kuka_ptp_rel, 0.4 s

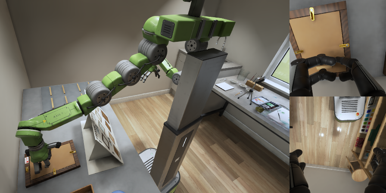R joints -2 -29 64 80 63 -152 -24, 417 -183 169, 0 0 -100, 1 100 0, 126, tips 18 -92 134, 18 92 134, -18 92 134, -18 -93 134. L joints 86 54 -4 29 30 -98 -74, 121 760 61, -1 -6 -100, -95 32 -1, 0, tips 0 0 146, 18 -11 108, -18 -11 108, -18 11 108. Torso joints 826. Base. Camera -478 778 845, 58 -60 -55, -64 -75 15

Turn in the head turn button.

L: PTP_REL {A1 -2.24, A2 -1.07, A3 -1.49, A4 2.83, A5 -7.22, A6 18.27, A7 -4.77}
